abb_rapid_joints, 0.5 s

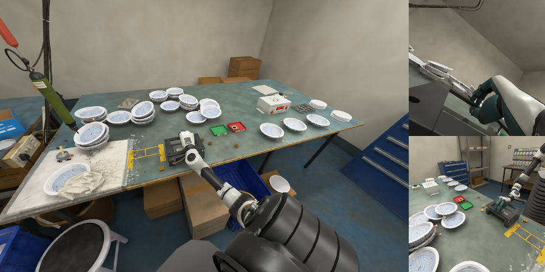R joints 12 25 74 -90 -20 116, 607 -425 88, 74 -33 -59, 53 -26 81, 7, tips 15 32 124, 24 54 125, 6 54 125, -10 43 55, -22 42 51. Torso joints 296. Base. Head -45 38. Camera 89 -66 643, 51 -56 -66, -70 -71 5
MoveAbsJ [11.6,24.8,73.8,-89.7,-20.1,116.2], vmax, fine, tool0;
g_MoveTo 7.0;
Set_thumb [15.1,31.8,124.3];
Set_index [23.6,53.5,125.2];
Set_middle [5.6,54.0,124.9];
Set_ring [-10.0,43.2,55.5];
Set_little [-22.0,42.0,50.6];
Set_torso [295.8];
Set_base [0.0,0.0,0.0];
Set_head [-44.9,37.9];

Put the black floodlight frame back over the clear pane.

MoveAbsJ [11.6,25.1,72.3,-95.8,-20.6,122.4], vmax, fine, tool0;
g_MoveTo 0.0;
Set_thumb [17.3,53.5,116.8];
Set_index [20.8,41.5,120.2];
Set_middle [5.4,49.9,123.4];
Set_ring [-10.4,42.6,55.7];
Set_little [-21.4,41.6,50.9];
Set_base [0.0,-0.1,0.0];
